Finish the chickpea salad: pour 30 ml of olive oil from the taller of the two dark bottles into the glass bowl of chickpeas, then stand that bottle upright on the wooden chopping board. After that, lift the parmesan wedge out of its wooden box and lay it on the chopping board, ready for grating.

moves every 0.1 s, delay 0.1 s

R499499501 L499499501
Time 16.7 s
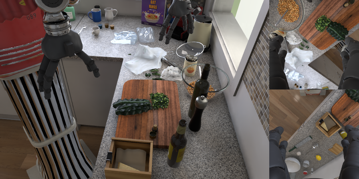C541 R455595369500600500578500563126t518426647i518574647m482574647r482426647e378547344 L545608464500600500422500437126t518574647i518426647m482426647r482574647e502547535

L500499501499500500500t500496500i500504500m500504500r500496500
L501499500498501499500t500493500i500508500m500508500r500492500
L504500500496502498500t500490500i500510500m500510500r500490500
L507502501492504497500t500490500i500510500m500510500r500490500
L509503502489505496500t500491500i500510500m500510500r500490500
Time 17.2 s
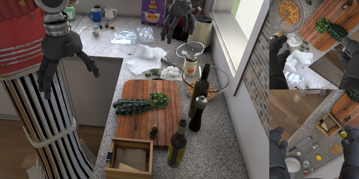C541 R455595369500600500578500563126t518426647i518574647m482574647r482426647e378547344 L546608464502600496421499439113t518565647i518436647m482436647r482564647e502549536

R500498501 L509503501489506495500t500494500i500510500m500510500r500490500
L510503500489506495500t500495500i500504500m500504500r500496500
L511503498488507494500t500496500e501578501
L513505498485508494500t500497501i500512501m500512501r500488501e497578496
L515506502485508493500t500503500i500502500m500502500r500498500
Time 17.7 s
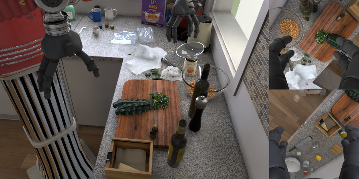C541 R455595369500600500578500563126t518426647i518574647m482574647r482426647e378547344 L552610463509596473414494450094t518555647i518445647m482445647r482555647e502578542

L515506502484507493500t500501499
L514505501484507493500t500499499
L515506500484508493500t500497499
L515506500484508493500t500498500
L515506500484508493500
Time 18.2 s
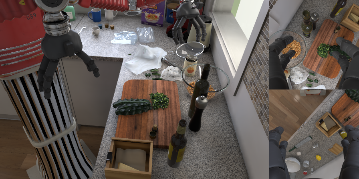C541 R455595369500600500578500563126t518426647i518574647m482574647r482426647e378547344 L560613462513582445407491465091t518554646i518447647m482447647r482553647e497603540

L515505500484508493500
L515505499483508493500
L516506499483508492500
L516506499484508492500
L514504500486507494500
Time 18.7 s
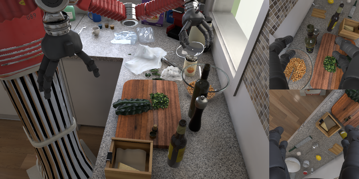C541 R455595369500600500578500563126t518426647i518574647m482574647r482426647e378547344 L569616461512561421402496481091t518553646i518447647m482447647r482553647e493616535

L511504500487506495500
L508503500491504496500
L505501500495503497500
L502500500498501499500
hold
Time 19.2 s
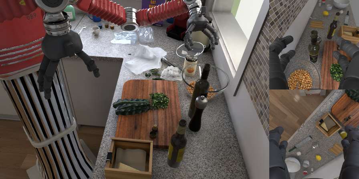C541 R455595369500600500578500563126t518426647i518574647m482574647r482426647e378547344 L573618460509546412400500490091t518553646i518447647m482447647r482553647e493620530

hold
hold
hold
L499498501
L499497501
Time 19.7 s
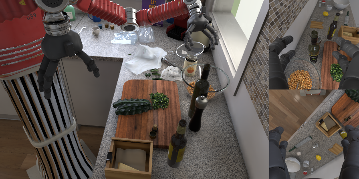C541 R455595369500600500578500563126t518426647i518574647m482574647r482426647e378547344 L573618460509546411401500490091t518553646i518447647m482447647r482553647e493620529

hold
L499497501
hold
hold
R499500501 L500500501
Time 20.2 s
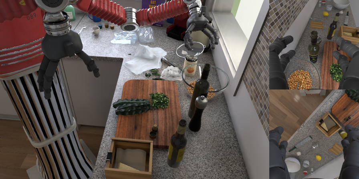C541 R455595369500600500578500563126t518426647i518574647m482574647r482426647e378547344 L573618460509546411401500490091t518553646i518447647m482447647r482553647e493620530

R499503501e502515498 L500504501e500502504
R499510501e504530497 L499510501e500506508
R500518500e506541497 L499517500e499511510
R500523500e506542497 L499522500e499514509
R500525500e505541498 L500525501e498516507
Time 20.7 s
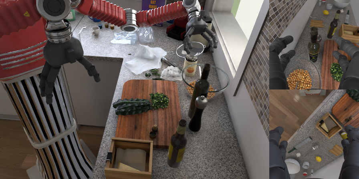C541 R455601369500600500578500563126t518426647i518574647m482574647r482426647e380558343 L573623460509546412401500490091t518553646i518447647m482447647r482553647e493623532

R499522501e504535499 L499522501e499517505
R499519501e503530500 L499519501e500517504
R499518501e503529500 L499518500e500517504
R500520501e503530500 L500520500e500518503
R500520501e503529500 L500520500e500518503
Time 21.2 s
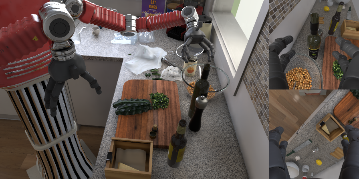C541 R455613369500600500578500563126t518426647i518574647m482574647r482426647e382576342 L573635460509546411401500490091t518553646i518447647m482447647r482553647e493631535

R500520501e503530500 L499520501e500519503
R499520500e503531500 L499520501e500519503
R499519500e503530500 L500519501e500519502
R499519500e503530500 L500519501e500519502
R499520501e504531500 L499519501e500519503
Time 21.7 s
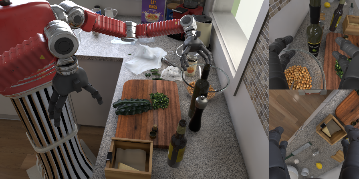C541 R455624369500600500578500563126t518426647i518574647m482574647r482426647e383591342 L573647461509546412401500490091t518553646i518447647m482447647r482553647e493641537

R500517501e505529501 L499516500e501517503
R499510501e505525502 L499511500e501513503
Re504515502 Le501505502
hold
hold
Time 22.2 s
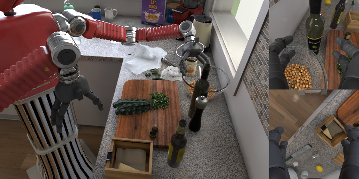C541 R455630369500600500578500563126t518426647i518574647m482574647r482426647e386604342 L573653460509546411401500490091t518553646i518447647m482447647r482553647e493648538

hold
R500500500 L500500501
L500500500t500498500i500501500m500501500r500499500
L500502495t500495500i500504500m500504500r500496500
L501506487t500495500
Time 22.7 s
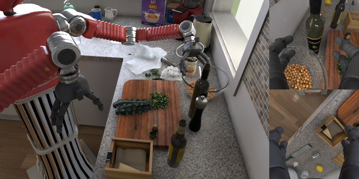C541 R455630369500600500578500563126t518426647i518574647m482574647r482426647e386604342 L573653460509546411401500490089t518552646i518447647m482447647r482553647e493648538

L503512475499501500500i500504500m500504500r500496500
L505516467t500498500i500504500m500504500r500496500
L505517463
L503517465t500498500
L502514471t500496501i500509500m500509500r500491500
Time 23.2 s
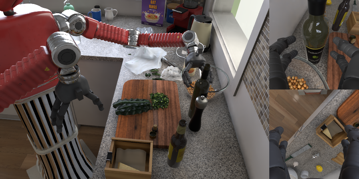C541 R455630369500600500578500563126t518426647i518574647m482574647r482426647e386604342 L575660445508545411400499491079t518548646i518453647m482453647r482547647e497650531

L502511477t500501500i500501500m500501500r500499500
L501507485t500499500i500502500m500502500r500498500
L500503492t500501500i500497500m500497500r500503500
hold
L499499500
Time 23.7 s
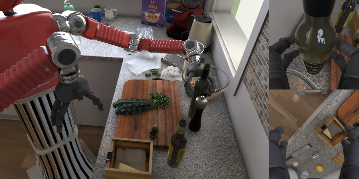C541 R455630369500600500578500563126t518426647i518574647m482574647r482426647e386604342 L576665436508545411400500491075t518546647i518456647m482456647r482544647e499652524

hold
Li500499500m500499500r500501500
Lt500498500i500502500m500502500r500498500
Lt500495500i500505500m500505500r500495500
hold
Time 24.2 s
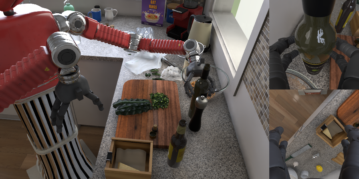C541 R455630369500600500578500563126t518426647i518574647m482574647r482426647e386604342 L576665436508545411400500491074t518545647i518455647m482455647r482545647e499652524

Lt500496500i500505500m500505500r500495500
Lt500495500i500505500m500505500r500495500
Lt500495500i500505500m500505500r500495500
Lt500495500i500505500m500505500r500500499
Lt500495500i500505500m500500499r500501500
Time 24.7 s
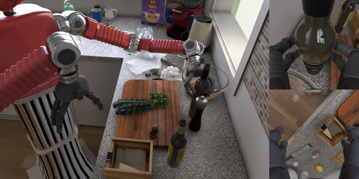C541 R455630369500600500578500563126t518426647i518574647m482574647r482426647e386604342 L576665436508545411400500491059t518538647i518463647m482462647r482539647e499652524

Lt500495500i500505500
Lt500500499i500505500
Lt500499499i500501499m500501500
Lt500488497i500515496m500516498r500484497
Lt500477495i500528491m500530493r500470493
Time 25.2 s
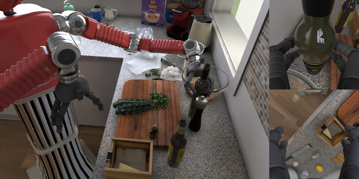C541 R455630369500600500578500563126t518426647i518574647m482574647r482426647e386604342 L576665436508545411400500491053t518536646i518467647m482462646r482540647e499652524

Lt500472492i500537486m500538488r500462488
Lr500464489
hold
Lm500538487
hold
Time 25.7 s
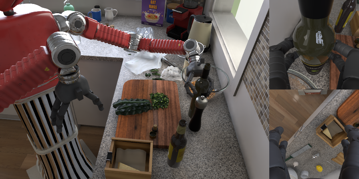C541 R455630369500600500578500563126t518426647i518574647m482574647r482426647e386604342 L576665436508545411400500491047t519531646i518469646m482463646r482536646e499652524

hold
L500497501
L500494501
L499488501
L498481501
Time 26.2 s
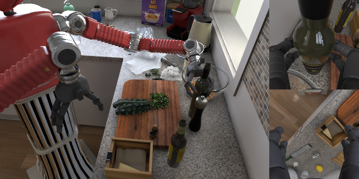C541 R456630369500600500578500563126t518426647i518574647m482574647r482426647e386605342 L576665436508546411400499491046t518531646i518469646m482463646r482536646e499652524

L497475502500499502500
L494473504501498506500t500479494
L491476506502496510500i500530488r500464488
L489481508503495512500
L487485509504495514500
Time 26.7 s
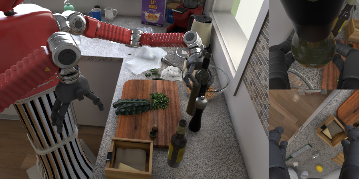C541 R456630369500600500578500563126t518426647i518574647m482574647r482426647e386604342 L574655437507548413401489486037t519527645i518473645m482463646r482536646e500647528

L486486510504495516500
L486488511504494517500
L487490513504494518500
L489493516505494517500
L490494518505494517500
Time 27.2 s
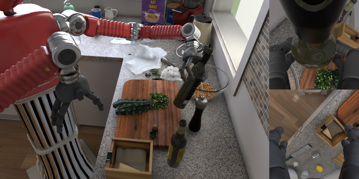C541 R456630369500600500578500563126t518426647i518574647m482574647r482426647e386604342 L567651443500556417411463475038t519527645i518473645m482463646r482536646e500640534

L490497520505494517500
L490497520504494518500
L491498521504495518500
L491499521504495518500
L491500521505494518500
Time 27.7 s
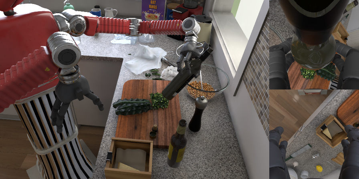C541 R456630369500600500578500563126t518426647i518574647m482574647r482426647e386605342 L563652453491561422429441462037t519526645i518473645m482463646r482535646e499635539

L489502520505494517500
L489503521505494517500t500484495
L489505521504494518500
L490506520504494518500
L490507519504495517500
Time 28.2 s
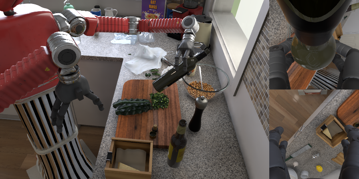C541 R456630369500600500578500563126t518426647i518574647m482574647r482426647e386605342 L558655463481563425454427450037t519526645i518473645m482463646r482535646e497634542

L491506517504496515500
L492504514503497512500
L495501509502498509500
L497499505501498505500
hold
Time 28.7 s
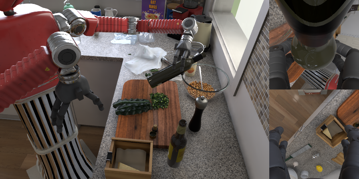C541 R456630369500600500578500563126t518426647i518574647m482574647r482426647e386605342 L555659470473562427473422444037t519526645i518474645m482462646r482535646e495635544

L498497502500500502500
hold
hold
L499496501500500502500
hold
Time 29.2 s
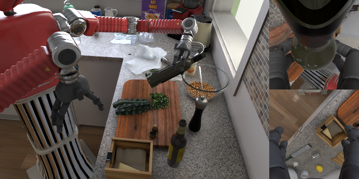C541 R456630369500600500578500563126t518426647i518574647m482574647r482426647e386605342 L554659470472562427474422443037t519526645i518474645m482462646r482535646e495635544

L498496500500501503500
L498496500501502505500
L498495499501504508500
L497494498501506510500
L497494499502506511500
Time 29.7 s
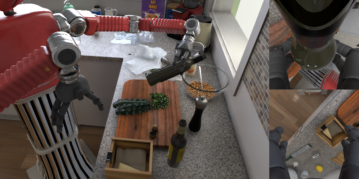C541 R456630369500600500578500563126t518426647i518574647m482574647r482426647e386605342 L554659470464561429477421444037t519526645i518474645m482462646r482535646e498632542

L497494500502506511500t499485496i500530489
L498494500502506512500
L497494499502506512500
L497494497502506512500
L497492498501505510500t500478493i500534486m500542486r500463488
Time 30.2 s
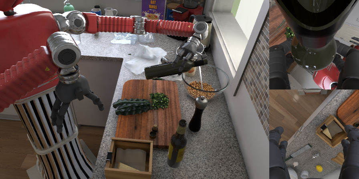C541 R456630369500600500578500563126t518426647i518574647m482574647r482426647e386605342 L552657469446555436486419443037t518526645i518474645m482462646r482535646e505629532

L497491499500503509500
L497491500500501507500e504498492
L498493500e503495497
L499494502501500502500
hold
